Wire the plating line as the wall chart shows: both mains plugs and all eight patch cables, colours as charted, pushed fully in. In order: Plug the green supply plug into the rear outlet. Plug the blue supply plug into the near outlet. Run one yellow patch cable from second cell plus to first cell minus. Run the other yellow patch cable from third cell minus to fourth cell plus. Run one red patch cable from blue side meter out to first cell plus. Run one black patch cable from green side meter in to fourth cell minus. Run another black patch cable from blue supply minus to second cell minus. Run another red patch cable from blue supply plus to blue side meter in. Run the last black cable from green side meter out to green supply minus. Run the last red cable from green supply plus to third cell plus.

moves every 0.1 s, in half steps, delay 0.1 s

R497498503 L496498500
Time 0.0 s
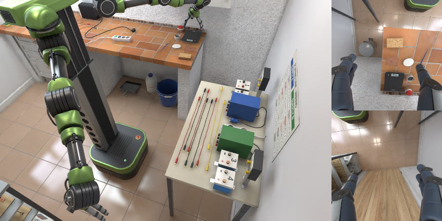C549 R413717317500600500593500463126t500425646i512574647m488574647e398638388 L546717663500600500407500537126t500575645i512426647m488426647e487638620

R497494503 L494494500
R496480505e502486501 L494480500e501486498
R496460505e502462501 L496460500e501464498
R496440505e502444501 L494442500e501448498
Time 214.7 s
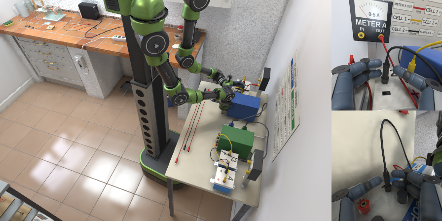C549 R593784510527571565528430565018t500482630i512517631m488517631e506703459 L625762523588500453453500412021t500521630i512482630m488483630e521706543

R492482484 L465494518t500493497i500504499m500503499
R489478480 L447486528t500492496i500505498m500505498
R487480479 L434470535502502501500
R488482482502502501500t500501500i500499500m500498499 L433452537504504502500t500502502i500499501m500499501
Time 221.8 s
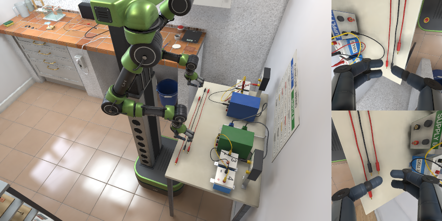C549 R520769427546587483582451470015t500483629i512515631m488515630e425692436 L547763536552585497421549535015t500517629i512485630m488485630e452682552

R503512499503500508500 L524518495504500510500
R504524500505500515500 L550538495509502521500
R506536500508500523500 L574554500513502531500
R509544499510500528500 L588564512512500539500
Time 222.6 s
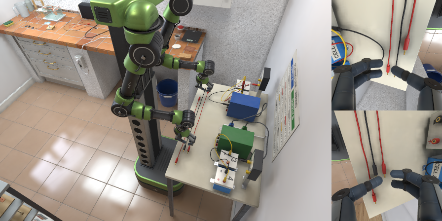C549 R521778427529595489589469467015t500483629i512515631m488515630e437699438 L563776539528596503411525539016t500517629i512485630m488485630e479700540

R507532499510500528500 L524544568491496533500
R507526499509500521500 L513536547494496526500
R507522499505500515500 L509526525
R505516498 L504518510501498509500
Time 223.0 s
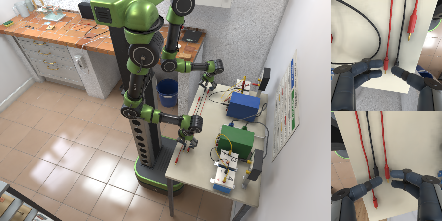C549 R522784426515599495593485466015t500483629i512515631m488515630e448703437 L568784550509600498407509536016t500517629i512485630m488485630e496705533

R503512499 L501510503
L498506499501500503500
hold
hold
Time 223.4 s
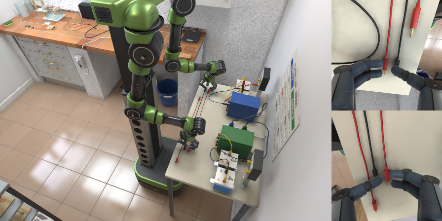C549 R522786426511599496593488466015t500483629i512515631m488515630e451704437 L568786551505600498407506536016t500517629i512485630m488485630e500706534

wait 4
L497498501
hold
hold
L497500501
hold
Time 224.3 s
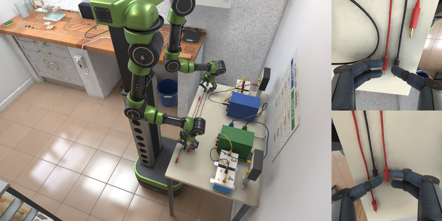C549 R522786426511599496593488466015t500483629i512515631m488515630e451704437 L568786551505600498407505536016t500517629i512485630m488485630e500706534

hold
R501506498503500503500 L502506501501500503500
R502514496503498508500 L504514500503500508500
R505524493505498513500 L509524499503502508500
R505530493505500513500 L510530497503502508500
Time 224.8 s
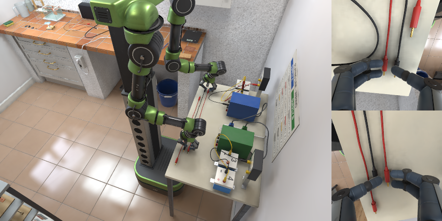C549 R523788426508600497594492466015t500483629i512515631m488515630e454705437 L569788551502600500407502536016t500517629i512485630m488485630e502706534

R507530494504500512500 L510530497
R506524496503500508500 L507526499500500504500
R505518498 L503518499
R501514498 L501512498
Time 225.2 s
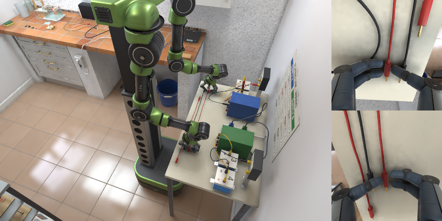C549 R524792425502600499594497466014t500484629i512515631m488515630e459706436 L570792551500600500407500536015t500517629i512485630m488485630e506707535

L498508499t500500501
hold
Rt500497502
Rt500503502i500495500m500495500 Lt500497501i500505500m500505500
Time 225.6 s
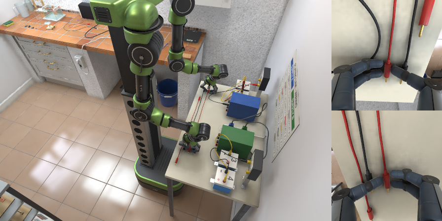C549 R524793425502600500594498466013t500485628i512515631m488515630e461706436 L570793551499600500407499536014t500516628i512484630m488485630e507707535

hold
Ri500495500
R500506500t500500501i500499499m500499499 Lt500502501i500500501m500500501
Rt500505497i500495497m500495497 Lt500497499i500503499m500503499
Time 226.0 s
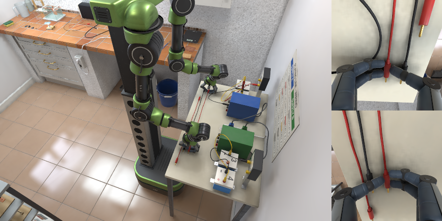C549 R524793425502600500594498466008t500487628i512512631m488513631e461706436 L570793551499600500407499536009t500514628i512488630m488488630e507707535

Rt500509494i500491495m500491495 Lt500492495i500507496m500507496
Rt500511493i500490494m500490494 Lt500488493i500510495m500510495
hold
Ri500491496m500491496
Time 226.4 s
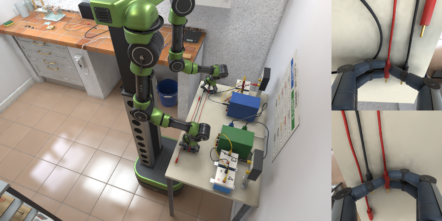C549 R524793425502600500594498466006t500489627i512511630m488511629e461706436 L570793551499600500407499536006t500512627i512489629m488489629e507707535

Rt500510495 Li500508496m500508496
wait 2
R498500499499500497500t500513492i500488494m500489494 L498500499t500487492i500511494m500511494
R497492501498500495500m500488494 L496494500501500498500t500486491
R495476502496498490500t500514491 L492476499500500496500
R491456507493498484500i500487493 L487456499497504490500i500512494m500512494
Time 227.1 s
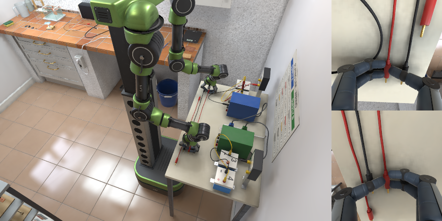C549 R524793425503600499594497466005t500489627i512511630m488511630e460706436 L570793551500600500407500536005t500512627i512489629m488489629e507707535

R480436511493498480500 L478436502492512488500
R468426515492500477500 L469424507491522485500
R457422519495498476500 L461420510489532489500
R452424521496496479500 L461422510490542492500
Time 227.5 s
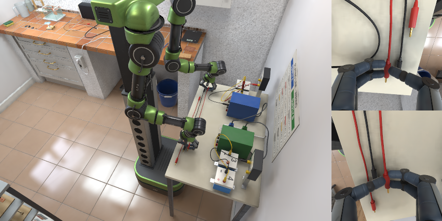C549 R522785426512599496594487467005t500489626i512511630m488512630e450704437 L568785551505600497409506541005t500512626i512489630m488489630e498706534

R457430526499488480500 L478430500492548494500
R466436529502480484500t500513492m500487493 L500438485491550496500
R476444533506470485500 L523442471492550494500
R484446534508462486500 L537442463490548494500
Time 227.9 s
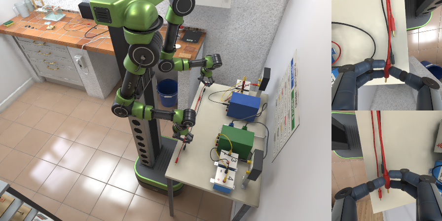C549 R515772431525597496593475474005t500489627i512511630m488511630e433697437 L564772551508599489424513564005t500511626i512489630m488489630e489704532

R491448537508458486500 L547436465489548491500
R498446536508454486500 L551426471490544487500
R507450535506452485500 L554418483489542485500
R516456535505450487500 L558412496490538483500
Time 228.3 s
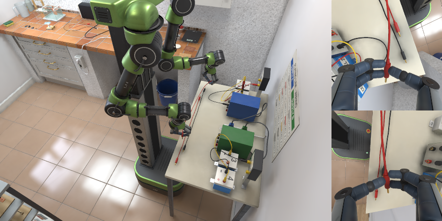C549 R514765436531595505595469492005t500489627i512511630m488511630e428694434 L570763546509598482441519578005t500511626i512489630m488489630e490704534

R530470536503450486500 L564412507488536482500
R546482541503450488500 L570418514487534484500
R563500547502450490500 L581430514486536488500
R574514556503450493500 L591446509484538491500
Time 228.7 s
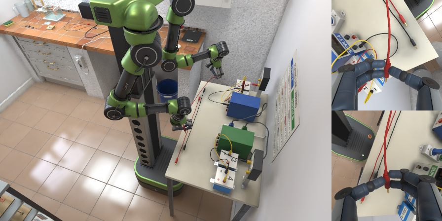C549 R519759443535592518590462520005t500489627i512511630m488511630e431696428 L582748546513595473462530588005t500511626i512489630m488489630e499706534

R582524568502450494500 L600464498483540495500
R584528580504448495500 L607476488481542499500
R582528590503448497500 L608486479482542501500
R579526597505448498500 L606492474482542501500
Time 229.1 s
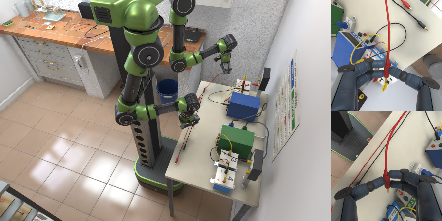C549 R530762452532591527582459540005t500489627i512511630m488511630e442701425 L595742546510592463481538590005t500511626i512489630m488489630e512707535

R579524602504450500500 L599496474485540500500
R581528603502450501500 L593498478486536498500
R587534603499454502500 L585504483487534499500
R591544600495458502500 L575508485487532499500
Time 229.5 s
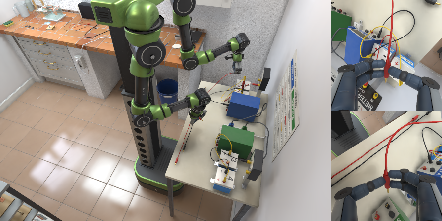C549 R543766468523590537568458560005t500489627i512511630m488511630e461706427 L612742542499589454500546589005t500511626i512489630m488489630e530706538

R597550596491464501500 L565516488489530500500
R598556594487468501500 L558520489489528500500
R598556592481470499500 L552524489488526502500
R598554592479472498500 L548526487486524503500
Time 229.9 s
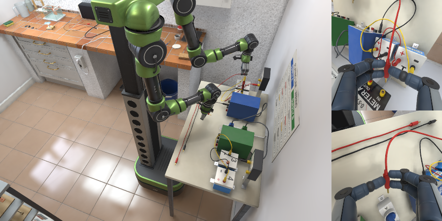C549 R558774484514592537553461575005t500489627i512511630m488511630e483707436 L623744540490585449515552584005t500511626i512489630m488489630e542703540

R592546587479474498500 L545528486488522504500
R583536577480476496500 L543526485488520504500
R564522554484482498500 L538518486491516501500
R546510530490488498500 L529510486
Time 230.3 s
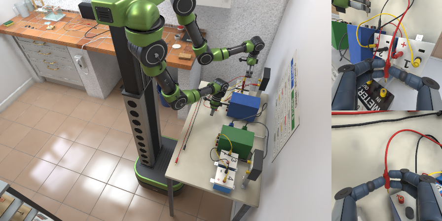C549 R573783498510595528541470586005t500489627i512511630m488511630e505701452 L631749538481581445524559577005t500511626i512489630m488489630e552699542

R527502509 L520504489
R513500501 L510500491500502500500t500487493i500513492m500513492
R505498498
L501496498500500500500
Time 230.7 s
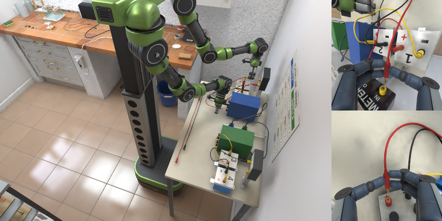C549 R579784502509597524536474589005t500489627i512511630m488511630e513696458 L636750536479580443527561575005t500511626i512489630m488489630e556697542

R501498498 L500498500
hold
hold
hold
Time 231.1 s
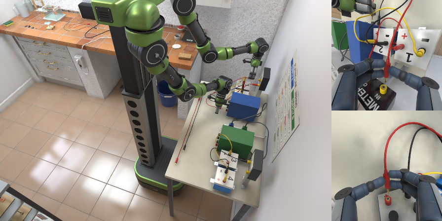C549 R580784502509597524536474589005t500489627i512511630m488511630e514695458 L636750536478580443527561575005t500511627i512489630m488489630e557697542

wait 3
R496498498 L496498498
R494498498 L494496498
hold
hold
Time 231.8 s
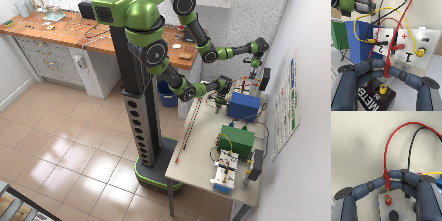C549 R580784501509597524536474589005t500489627i512511630m488511630e514695458 L636750536478580443527561575005t500511627i512489630m488489630e557697542

hold
hold
R499498497 L499498497
R502498496 L502498496
R507498494 L507496494
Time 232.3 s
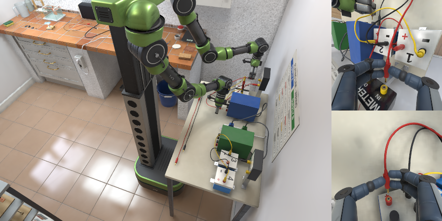C549 R580784501509597524536474589005t500489627i512511630m488511630e513696458 L636750536478580443527561575005t500511627i512489630m488489630e557697542

R512496492499500497500 L509494493
R513496490 L512492492
R513496490 L512494492
R513498490 L512494492
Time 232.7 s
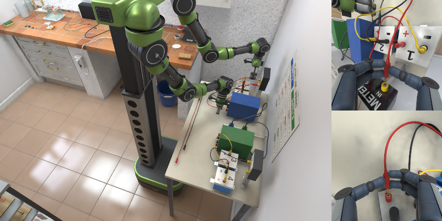C549 R582784500510597524536474590005t500489627i512511630m488511630e515695458 L638749535478580443527561575005t500511627i512489630m488489630e559696542

R512498492 L512496492
R514498493 L512496492
R514498493 L512498492
R516498492 L515498491
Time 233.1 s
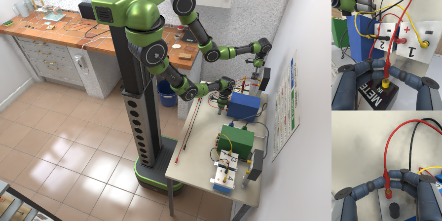C549 R584784499510597524536474590005t500489627i512511630m488511630e516694458 L640749534478580443527561575005t500511627i512489630m488490630e561695542

R517498490t500514491 L517496490499500497500
R520496489 L522496489
R522496489 L522498489
R517498490 L519498491
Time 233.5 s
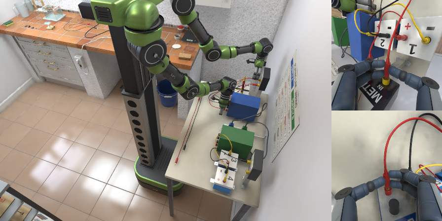C549 R586784498510597524536474590004t500489627i512511630m488511630e519692459 L642749533479579443527561574005t500511627i512489630m488490630e563693542

R516498492 L517496490
R516498492 L516496492
hold
hold
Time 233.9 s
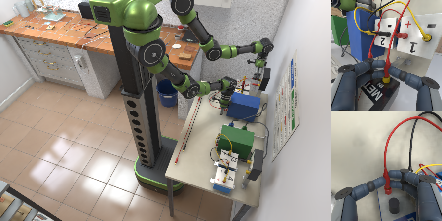C549 R587784498510597524536474590004t500490626i512511630m488511630e520692459 L643749533479579443528561574005t500511627i512490630m488490630e564693542

hold
hold
hold
hold
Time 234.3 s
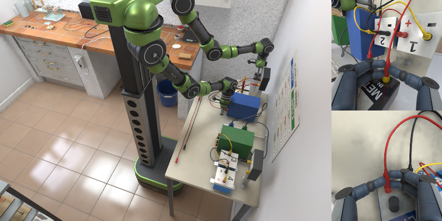C549 R588784498510597524536474590004t500490626i512511630m488511631e520692459 L643749533479579443528561574005t500511627i512490630m488490630e565693541

R511496494 L512498492
R514496493
hold
R515496491
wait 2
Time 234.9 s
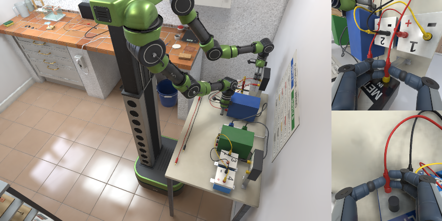C549 R588784498510597524535474590004t500490626i512511631m488511630e521691459 L643749533479579443528561574005t500511627i512490630m488490630e565692541

R511498494 L509498493
R506498496 L504498495
R501498498 L502498496
R498498499i500486492m500487492 L499498497t500490494i500509495m500509495
Rt500509495i500491495m500491495 Lt500497498i500503498m500503498
Rt500499500i500499498m500499498 Lt500501500i500499500m500499500
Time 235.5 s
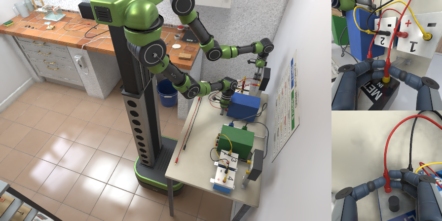C549 R588784498510597524536474590004t500490626i512511630m488511630e520692459 L643749533479579443528561574005t500511627i512490630m488490630e564693541

Rt500493503i500504500m500504500 Lt500502500i500498500m500498500
R499498497t500492503i500505500m500505500 Lt500503500i500497500m500497500
Rt500492503i500505500m500505500
Rt500496501i500503500m500505500 Lm500498500
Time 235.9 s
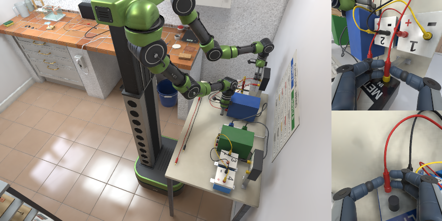C549 R588784498510597524536474590011t500485628i512514630m488514630e520692459 L644749532479579443528561574010t500514627i512488630m488488630e564693541

Rt500499500i500501500 Lt500501500
R497496501t500501500m500504501 L496496500
R498490499 L498492504
R494480498499502502500m500502501 L498484510t500499500m500501500
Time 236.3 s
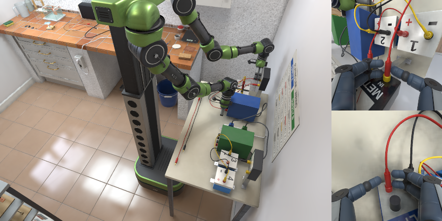C549 R588784497510597524536474590018t500481629i512517630m488516630e519692459 L644749532479579443528561574013t500516627i512486630m488486630e564693541

R487466495500504504500t500502499i500498500m500499500 L490474520502494501500i500499500m500499500
R476458490503510510500t500504498i500497499m500496499 L474466526506488500500t500499501
R463456485507518516500t500505497i500496498m500495498 L445464534511476500500t500500501
R451460478511526522500t500500501i500500501m500499500 L418468536513466501500t500501502i500499500m500499500
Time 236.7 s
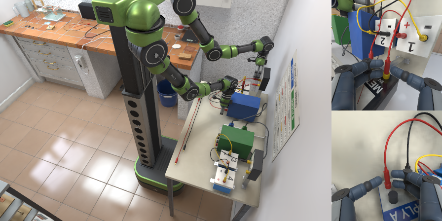C549 R587780497509597524538474589015t500483629i512516630m488517630e517694457 L643746535480580443526560576013t500515627i512485630m488486630e563694542

R444472464512532522500i500501501 L397474535515458500500
R441488450511538520500 L386480535515456500500t500501501
R441506433512542513500 L384488535516454498500
R442518420510546508500t500499500 L385494533516456498500
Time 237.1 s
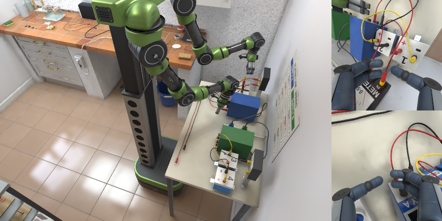C549 R579775492503596529555475580014t500484629i512515631m488515630e512698451 L629742541492584447510554584015t500516629i512485630m488485630e548701542

R439528412507550503500 L388500532516456498500
R433530410503550499500 L388504532516456498500
R428530412499550497500 L387508533515456500500
R422526416494550498500 L386512531517456501500
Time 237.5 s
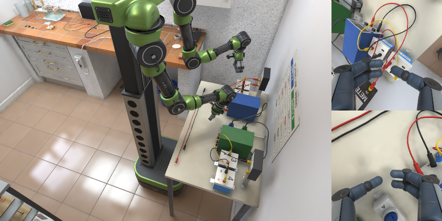C549 R570779479508595531574473562015t500483630i512515631m488515630e499704442 L612742546506589454489546588015t500516629i512485630m488485630e529706539

R415520422494550500500 L388520530516454502500
R409516426491548501500 L389528528516454504500
R406510429490548503500 L397540525515452506500
R406508429490546504500 L405550520516452509500
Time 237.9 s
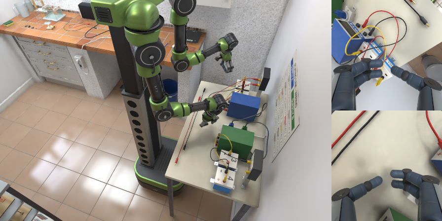C549 R557783466516595525588474540015t500483630i512515631m488515630e483707435 L595745552516592465467539586015t500516629i512485630m488485630e511707535

R405504426491546505500 L416564515515452511500
R406504424494548504500 L424576512514452512500
R407502421494550504500 L433586509514454514500
R410502420494550504500 L439592507513454516500
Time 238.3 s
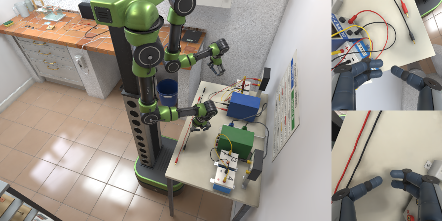C549 R541784453520597515597478514015t500483630i512515631m488515630e463706430 L580756555519596478441529575015t500516629i512485630m488485630e496705531

R411502422493550506500 L443592502513454516500
R414500426492550508500 L444592499513454516500
R418498432489548511500 L445586497513454516500
R422496438488544513500 L446580495510454517500
